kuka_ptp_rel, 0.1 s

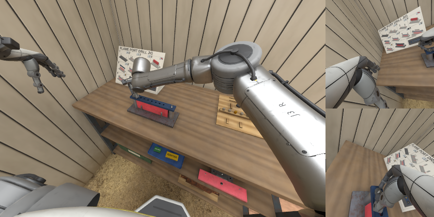R joints 106 5 -96 75 77 -40 57, 618 322 109, -1 4 -100, 66 75 2, 9, tips 17 33 122, 18 68 124, 7 47 73, -11 45 64. L joints -10 81 49 130 78 -102 46, 415 562 284, 0 0 -100, -94 -35 0, 104, tips 9 10 133, 25 -112 135, 6 -113 135, -11 -113 131. Torso joints 663. Base. Camera 134 24 516, 70 17 -70, 24 -97 0

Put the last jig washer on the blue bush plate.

R: GRIP(14.7)
R: SET_thumb({thumb_x -1.0, thumb_y -3.2, thumb_z 0.0})
R: SET_index({index_x -1.0, index_y 3.7, index_z 0.0})
R: SET_middle({middle_x 0.0, middle_y 0.0, middle_z 2.0})
R: SET_ring({ring_x 0.0, ring_y -1.0, ring_z 3.0})
